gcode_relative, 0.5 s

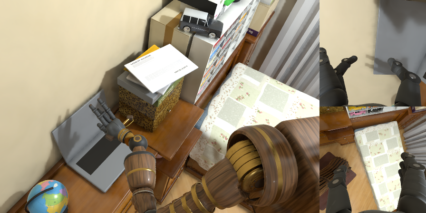R 418 -366 620, 43 2 -90, 51 -83 23, 126, tips 0 -75 145, 23 74 147, 0 74 147, -23 74 147. L 549 609 298, 76 62 -17, -14 -11 -98, 74, tips 0 46 145, 23 -102 129, 0 -46 146, -23 -102 129. Camera -178 607 1291, 59 -22 -78, -22 -97 11

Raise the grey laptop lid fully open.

T1 G91 G1 X-2.6 Y-3.6 Z0.3 A0.0 B0.0 C-0.4 S126.1
T2 G91 G1 X-17.1 Y-28.6 Z15.7 A-2.3 B2.4 C-1.7 S75.3
T2 M100 (thumb) 0.0 1.2 -0.1
